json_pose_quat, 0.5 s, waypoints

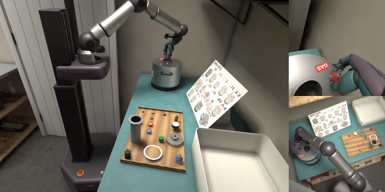R 583 279 991, 1 -1 -100, -37 93 -1, 26, tips 15 25 125, 24 66 126, 7 66 125, -10 40 65, -21 39 59. Base. Camera 285 -992 1394, 9 85 -51, 100 -8 4
{"arm": {"position": [0.583, 0.279, 0.991], "rotation": [0.004, -0.186, 0.982, -0.004], "gripper": 0.026, "thumb": [0.015, 0.025, 0.125], "index": [0.024, 0.066, 0.126], "middle": [0.007, 0.066, 0.125], "ring": [-0.010, 0.040, 0.065], "little": [-0.021, 0.039, 0.059]}, "base": [0.000, 0.000, 0.000]}

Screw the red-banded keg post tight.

{"arm": {"position": [0.582, 0.279, 0.991], "rotation": [0.001, -0.263, 0.965, -0.002], "gripper": 0.007, "thumb": [0.016, 0.040, 0.121], "index": [0.023, 0.059, 0.124], "middle": [0.006, 0.060, 0.123], "ring": [-0.010, 0.041, 0.063], "little": [-0.021, 0.039, 0.057]}}
